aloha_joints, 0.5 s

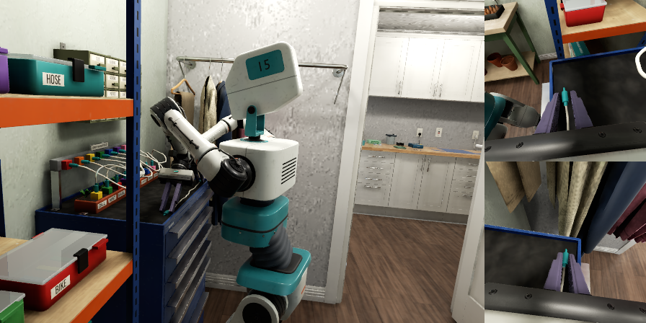R joints 123 29 -132 110 -97 95 -37, 477 -327 17, 21 -68 -70, -96 -29 0, 13. L joints 125 -6 -128 95 -48 98 0, 338 134 17, -20 68 -71, 96 29 0, 25. Torso joints 338. Base. Camera -364 1088 427, 39 -90 -18, -91 -41 6
[2.188, -0.108, -2.242, 1.652, -0.843, 1.713, 0.007, 0.19, 2.152, 0.508, -2.308, 1.913, -1.691, 1.661, -0.640, 0.10, 0.338, 0.000, 0.000, 0.000]

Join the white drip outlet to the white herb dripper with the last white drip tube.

[2.202, -0.107, -2.241, 1.652, -0.831, 1.712, 0.003, 0.00, 2.160, 0.511, -2.306, 1.917, -1.686, 1.662, -0.647, 0.00, 0.337, 0.000, 0.000, 0.000]
